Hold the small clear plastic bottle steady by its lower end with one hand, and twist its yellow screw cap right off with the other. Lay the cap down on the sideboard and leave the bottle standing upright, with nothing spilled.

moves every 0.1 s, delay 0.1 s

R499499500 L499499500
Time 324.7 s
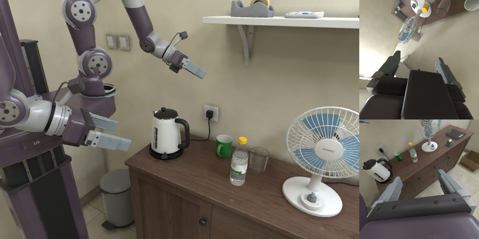C525 R468570373576550541548501412094e406475355 L526555461585549483504526596094e446468455

R499502500 L499501500
R499508499e500509500 L499508499e500508500
R500516499e499516500 L500516499e500517500
R500522500e501522500 L500521499e501522500
R499526500e504525498 L499525500e504524502
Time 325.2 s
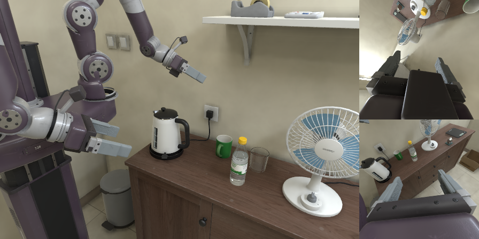C525 R469577373576550541548501412094e407481355 L526561461585549483504526596094e447474455

R499525500e503525498 L499526500e503524502
R500521499e500522500 L499522500e500522500
R499521500e499521500 L499520500e499522499
R499520500e499521500 L499519500e499521499
R499521500e500522500 L499521499e500522500
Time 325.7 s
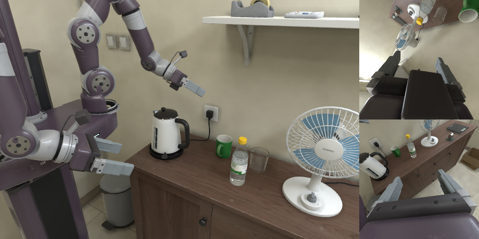C525 R468590373576550541548501412094e408494355 L526575462585549483504526596094e447486456

R499518499e497519501 L499518499e498520498
R499511499e494513502 L500511500e495515497
hold
R499500500
hold
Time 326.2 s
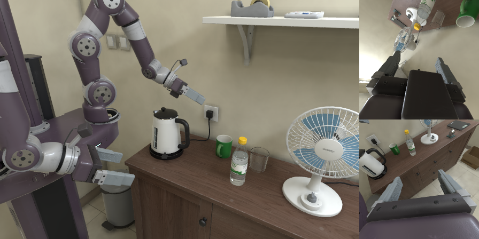C525 R468595373576550541548501412094e406500355 L526580462585549483504526596094e446493455

hold
hold
R500500499501502501500 L499503498497498500500
R501499499502505502500 L500507497493495501500
R503499500503507503500 L501510496489492502500
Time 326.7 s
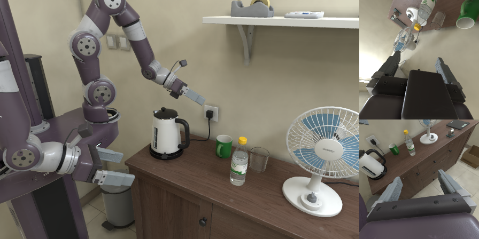C525 R469595372576551540544503410094e406499356 L526581461586549483501531595094e448493456

R504499500504508504500 L501513495486490503500
R504499500504508505500 L501514495484489503500
R505499499504509505500 L501513495484489502500
R504499499504509505500 L501514494485489502500
R503499500504509505500 L501514494486490502500
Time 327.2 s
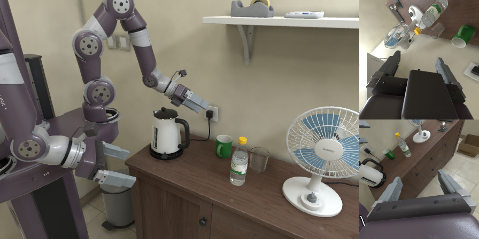C525 R472595373578555531529513405094e405498360 L528589458586549486481557580094e455497457

R504499500504509504500 L500514495485490502500
R504499499504509504500 L501513495485490501500
R504499499504509505500 L501513495485489501500
R503499500504509505500 L501514494485489502500
R503499500504509505500 L501514495485489502500
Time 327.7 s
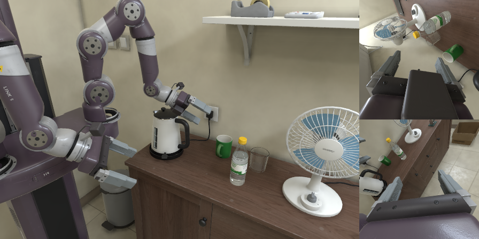C525 R474594373577560522510523403094e403496363 L529597456587549489465576555094e464502457

R503499499504509505500 L501514495485490501500
R504500499504508505500 L502513494485490501500
R504500500504508505500 L502513495485490501500
R504499500504509505500 L501514495485490501500
R503499500504509505500 L501514495484489501500
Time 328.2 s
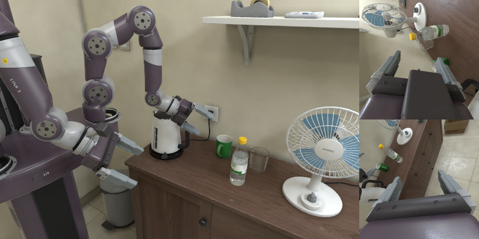C525 R477594373574565514491531405094e402495366 L530605453587548492455586523094e473509456

R503499500504509505500 L501513495484489501500
R503499499504509505500 L502513495485490500500
R503499499505509504500 L502513495485490500500
R503500500504508504500 L502513495485490500500
R503500500504509505500 L502513495485489500500
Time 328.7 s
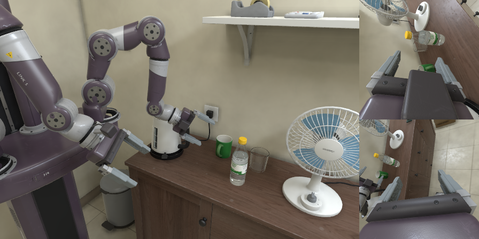C525 R479594373570571508473537411094e402494367 L532613450588547494452587487094e480517454

R504499500504509506500 L502514495485489501500
R504499501504507506500 L502514495485490500500
R505500501503504507500 L502513495485490500500
R506500502501502509500 L502513496484490500500
R507500502500501510500 L502513496484490500500
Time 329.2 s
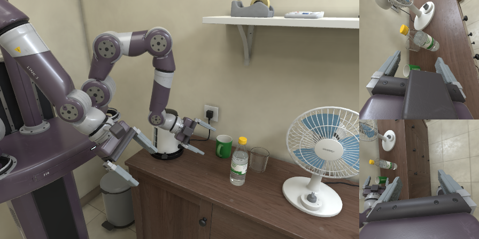C525 R482594374561579505458537417094e404493368 L534621448588547497457577453094e486526450

R507501503499500511500 L502513496485490500500
R506501503499499511500 L503513495485490499500
R505501502500500511500 L503513496485490499500
R505501502500500511500 L503513496484490500500
R505501503499500511500 L503512496484490500500
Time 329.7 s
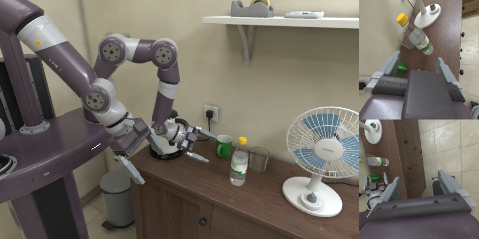C525 R486595375542591504451526417094e411495369 L537629446588547500469558425094e491534446

R505501503499500510500 L503512496485490499500
R505502502499500510500 L504513497485490499500
R504503502499499511500 L504513496485490499500
R503503502500499511500 L504512496484490499500
R503503501500500511500 L505512497484490499500
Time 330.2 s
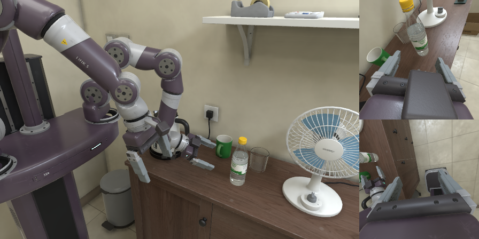C525 R489597376522597502448514416094e421498370 L540636444589546503486533406094e494542441

R503503501499500510500 L506512498484490499500
R502503501499500510500 L506511499485490498500
R501504501499500509500 L506509499487491498500
R501503501499500508500 L505507499489493499500
R500502501499500506500 L504504499491495499500
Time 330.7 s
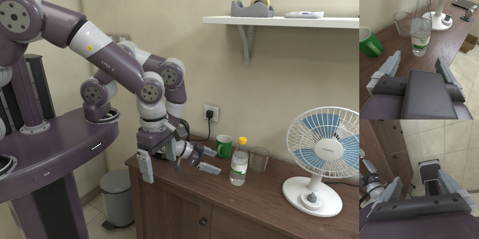C525 R491599377504600500446502416094e430504371 L544642443589545506504506400094e496548439

R499502500500500504500 L503502500494496499500
L501501500497498500500
hold
R499499500
hold
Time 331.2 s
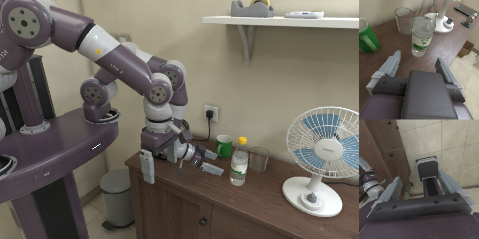C525 R491600377500600500446500416094e432505371 L545644443589546506507500400094e496549439

hold
hold
R498499499 L498498499
R497498499 L497497499
hold
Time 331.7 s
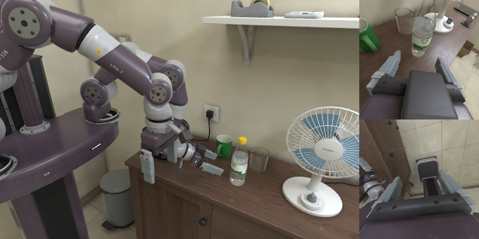C525 R491600377500600500446500416094e432505371 L545643443589546506507500400094e496549439

R498499500
hold
hold
R498499500500515500500 L509504500
R498499499500532500500 L521509501
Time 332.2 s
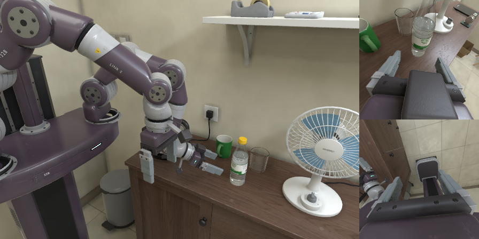C525 R491600377500600500438500421094e431505371 L546644443589545506507500400094e496550439

R499499499500543500500 L530513501
R499499500500549500500 L535516501
R499500500500552501500 L532516502
R498500500500552501500 L526513502
R498499500500551500500 L519509501
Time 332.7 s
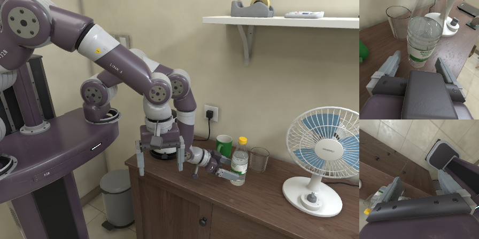C525 R491600377500600500400500501094e432505371 L564652444589545506507500400094e501559441

R498499500500551500500 L513506500
R498499499500552500500 L508503500
R498499499500549500500 L505502500
R498499500501529500500 L502500500
R499499500501510500500
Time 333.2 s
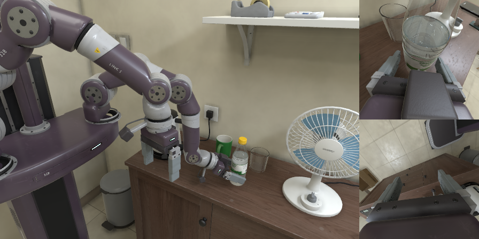C525 R491600377501600500434500575094e431505371 L569655444589546506507500400094e502562441

hold
L498499500500500500493
hold
R498499500500500500500 L499498500500500500493
hold
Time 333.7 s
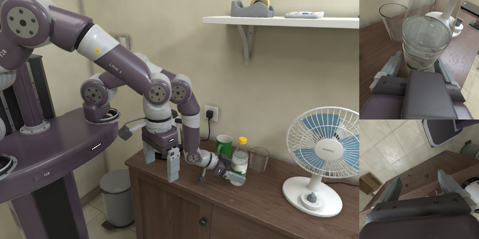C525 R491600377500600500435500576094e431505371 L569655444589546506507500400080e502562442

L499498500500500499493
hold
L499499499500500500493
hold
L499499499500500500493
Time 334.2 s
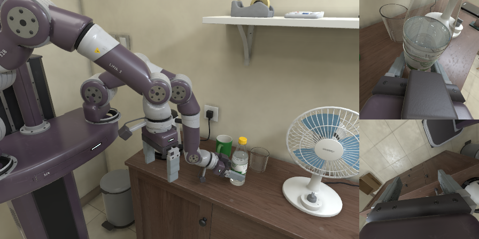C525 R491600377500600500435500576094e431505371 L569655444589545506507500400066e502562442

hold
L499499500500500500493
hold
R499499500500504500500 L499498500500500500493
R499499500500522500500 L499496500500500500504
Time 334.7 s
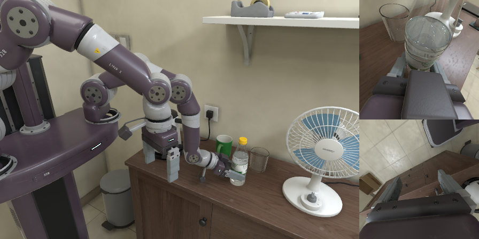C525 R491600377500600500437500578094e431505371 L569655444589546506507500400060e502562442

R498499499500541500500 L499492500
R497499499500550500500 L499488500
R497499500500552501500 L498486499
R498499500500552501500 L499486499
R499499500500548500500 L499488500
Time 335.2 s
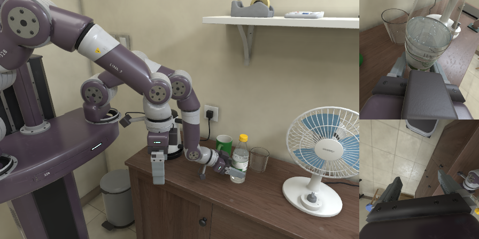C525 R491600377500600500522500598094e431505371 L569650444589546506507500400060e501557441

R499499500500529499500
R498499500500510499500
hold
L499497499
R499499499
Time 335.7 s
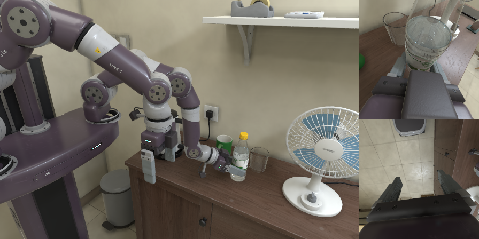C525 R491600377500600500547500588094e431505371 L569649444589546506507500400060e501556442

hold
R498499499501512500500 L495498497500501499500
R498499500501533500500 L489497491500503499500
R498499500500548500500 L482497484500505499500
R498499499500551501500 L477498478500508500500
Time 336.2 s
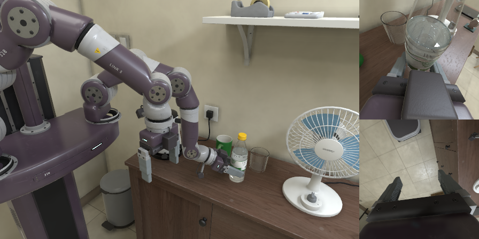C525 R491600377500600500579500561094e431505371 L565649440589545503503500400060e500555440

R498499499500551500500 L471498473500510500500
R499499500500552500500 L466498469500511499500
R498499500500553500500 L463498466500512499500
R498499500500552500500 L463498465500512500500
R498499500500547500500 L463499465500512500500
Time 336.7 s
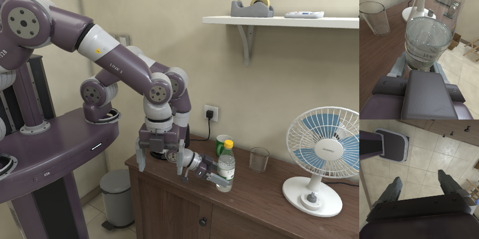C525 R491600377500600500595500468094e431505371 L547649424588546485483500401061e496554433

R499499500500539500500 L463499464500513500500
R499499499500526500500 L463498465500513499500
R498499499500511499500 L463498466500512499500
R498499500 L462499465500512500500
L461499465499512500500
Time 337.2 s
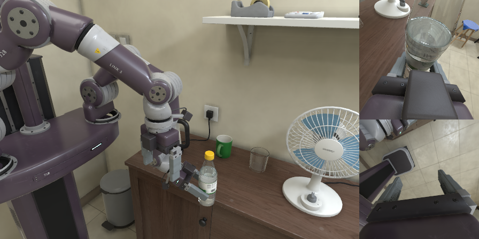C525 R491600377500600500574500433094e431505371 L527649405582546466461501408060e490555420

L462498465499513500500
L462499465500513500500
R499499500500500500500 L462498465500512499500
L461499465500512500500
R498499499 L464499467500512500500
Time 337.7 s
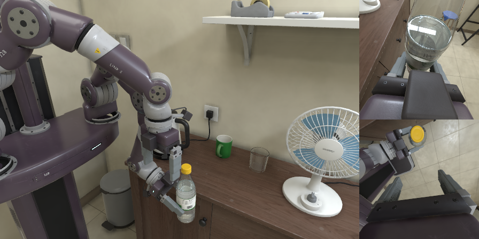C525 R491600377500600500574500433094e431505371 L507649386573546448442501419061e477557404

L467499471500511500500
L473498477500509500500
L480498483499507500500
L487499489499505500500
L493499495
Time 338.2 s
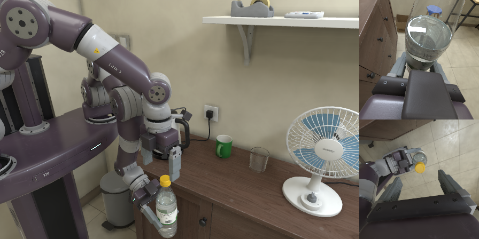C525 R491600377500600500574500433094e431505371 L494649375564546438430500428060e467557396

hold
hold
L500498501500496499500
L500498501500491499500
L500498502500487499500
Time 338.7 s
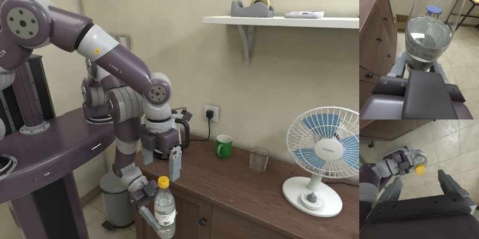C525 R491600377500600500574500433094e431505371 L494649375567545442435500424060e464557393

L500498502500484499500
L500498502500483499500
L500497502500483499500
L499497503500482499500
L499498502500483500500
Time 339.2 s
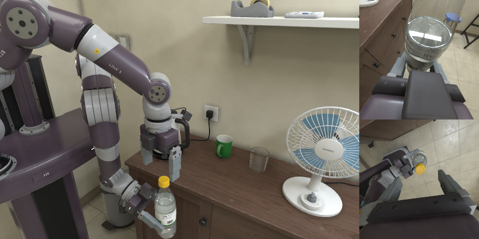C525 R491600377500600500574500433094e431505371 L494649376582545465461500408061e449556385

L499498502500485500500
L499498502500487499500
L499498501500490499500
L499498501500493500500
hold
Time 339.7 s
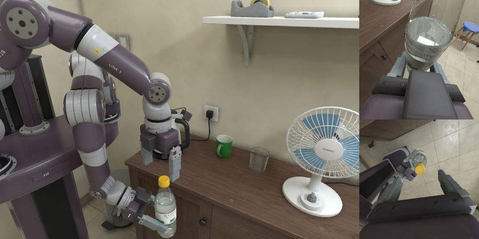C525 R491600377500600500574500433094e431505371 L494649377588546484482500402061e444555382

hold
hold
hold
hold
L499499501
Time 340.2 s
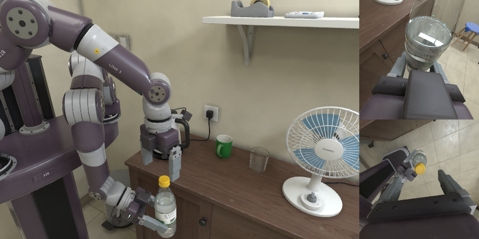C525 R491600377500600500574500433094e431505371 L494649377588546485482500402061e444555381

hold
hold
hold
R503510503500500500460
R506520504500500500460
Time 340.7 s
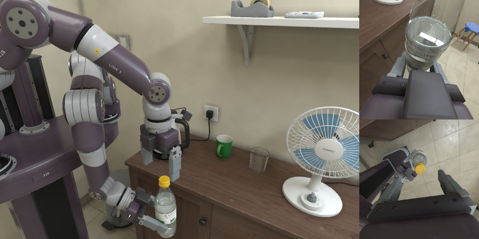C525 R491601377500600500574500433094e433506371 L494649377588546485482500402060e444555382

R505521503500500500460
R502516502500500500488
R500511501
R498506500
R498502500
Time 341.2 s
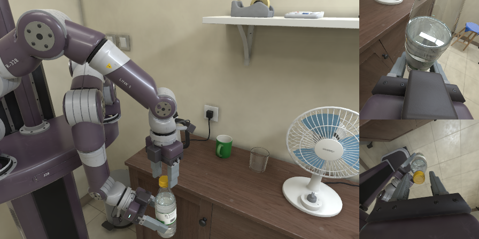C525 R493610378500600500574500433052e437511372 L494649377588546484482500402060e444555382

hold
hold
R499499501500500500460
R499499501500500500460
R499499501500500500466
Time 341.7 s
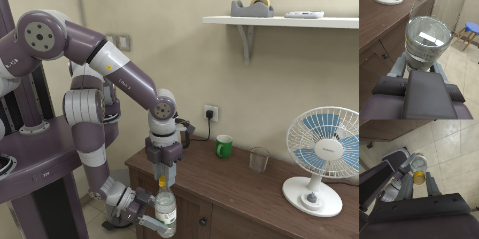C525 R493610378500600500574500433031e437511372 L494649377588546485482500402061e444555382

R499499500
R499499500500493499500
R499499500500480499500
R499499500500465500500
R499499501500453500500
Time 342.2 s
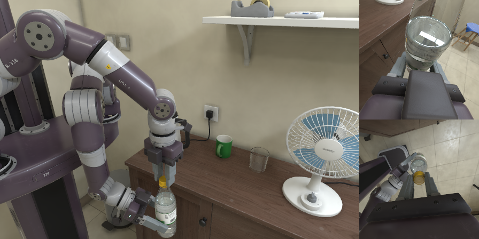C525 R493610378500600500590500456030e437511372 L494649377588546485483501401060e444555381

R499499501500446499500 L499498501499501499500
R499499501500445500500
R499499500500446500500
R499499500500445500500
R498499500499446500500
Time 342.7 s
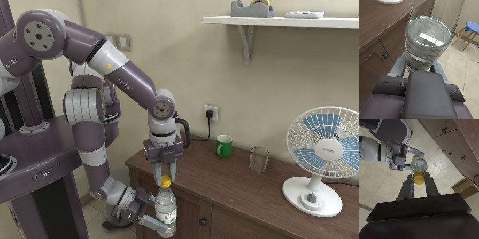C525 R493610378501600501584499555030e437511372 L495649377587546485482500402061e444555382

R498498500499446500500
R498498500499446501500
R499499500499445501500
R499499500499446501500
R499499500498446500500
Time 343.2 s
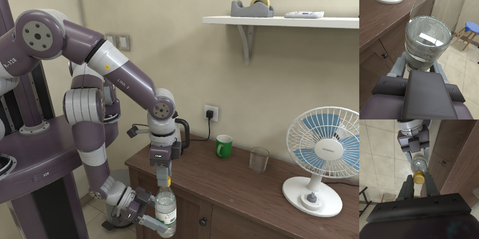C525 R493610378500600502497498600030e437511372 L495649377587546484482500402061e444554382

R498499500498446500500
R498498500498445500500
R499498499499445499500
R500499500499446499500
R500499500499446499500
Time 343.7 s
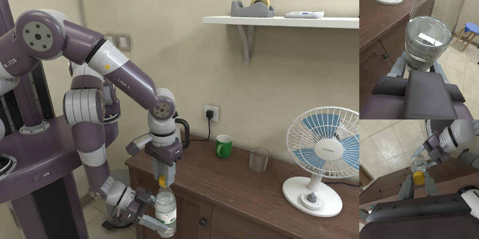C525 R493609378500600501413499549030e437511372 L494649377587546484482500402061e444555382

R499499500499445499500
R499498500499446499500
R499498500499446499500
R499498500499446499500
R499499500499445499500
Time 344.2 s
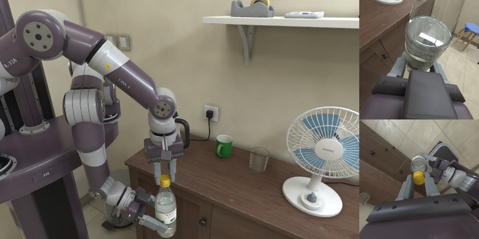C525 R493609378500600501413500450030e436511372 L494649377588546484482500402061e444555382

R499499500499445499500
R499499500499446500500
R499497500499458500500
R499494501500480500500
R498493501
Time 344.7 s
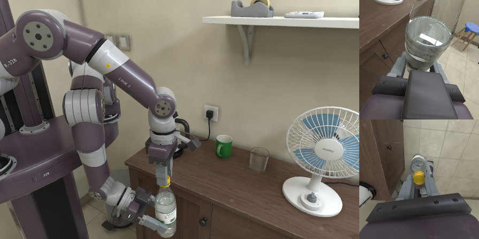C525 R493608378500600500475500403030e436511372 L495649377588545484482500402061e444555382

hold
R499498500500500500500
hold
hold
R499494501
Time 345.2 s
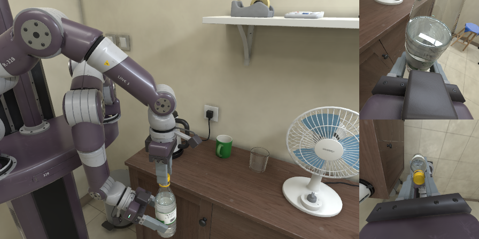C525 R493607378500600500475500403030e436510372 L494649377588545484482500402061e444555382

R499488501
R498486499
R498487496500501500500 L500498501500499500500
R499490489500503500500 L505498506
R499493481500505500500 L511498512500499499500
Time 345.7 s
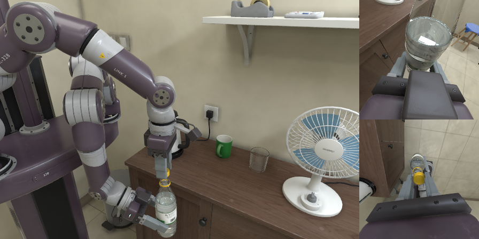C525 R493601375500600500473500404030e433508371 L496649378588546485483500401060e445555382

R499495476500506500500 L518499518500498499500
R499496476500507500500 L523499524500497500500
R499498480500506500500 L528498529500497500500
R499499486499504500500 L532498532500497500500
R499499493 L534498534500496500500
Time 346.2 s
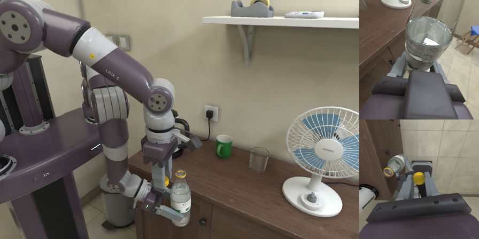C525 R493600364500600500463500407030e433507365 L510649391588546489488500401061e463555390

L534498535500496499500
L534498534500496499500
L534498533499496500500
L534498533499497500500
L534498533500497499500
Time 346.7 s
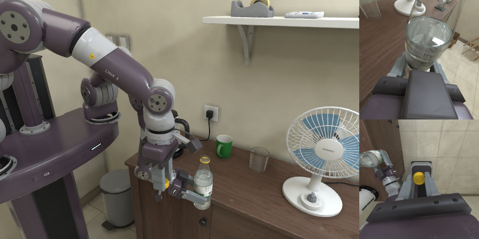C525 R493600363500600500463500407030e432507365 L531649409589546495494500400061e484555408

L534498534500496499500
L534497533500496500500
L534497533500496500500
L535497533500496499500
L534499533500496499500
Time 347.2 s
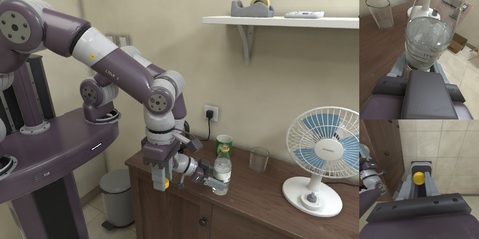C525 R493600364500600500463500407030e432507365 L551649428589546501501500400061e495555428

L533500532500496500500
L531500529500497500500
L527501525500498499500
L520504519500498499500
L514506514500498499500
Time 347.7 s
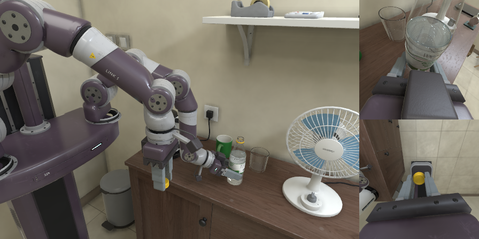C525 R493600364500600500463500407030e432507365 L567652443589546505506500400061e500559441

L507506507
L501505501
L498503499
L499502499
hold
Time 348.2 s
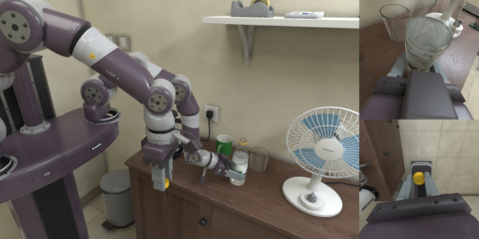C525 R493600364500600500463500407030e432507365 L569655445589545506507500400061e501563442

hold
hold
hold
L499501500500500501533
L499500499
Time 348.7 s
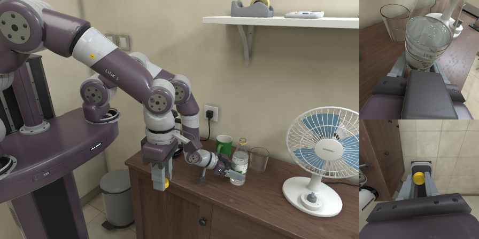C525 R493600364500600500463500407030e433507365 L569655445589545506507499400072e501563442

L499498499501500500500
hold
L493495500
L486492499
L476487498
